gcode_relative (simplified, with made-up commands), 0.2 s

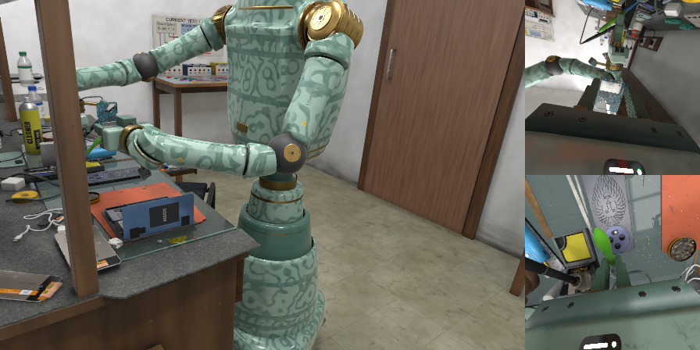R 542 -243 87, -12 1 -99, -2 100 1, 12. L 514 -28 212, 15 -99 0, 99 15 0, 45. Base. Camera 737 920 450, -55 -76 -35, -82 57 6

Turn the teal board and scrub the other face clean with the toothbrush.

T1 G91 G1 X0.4 Y0.8 Z25.0 A0.0 B0.0 C0.0 S0.5
T2 G91 G1 X0.0 Y0.0 Z0.0 A0.0 B0.0 C0.0 S40.0
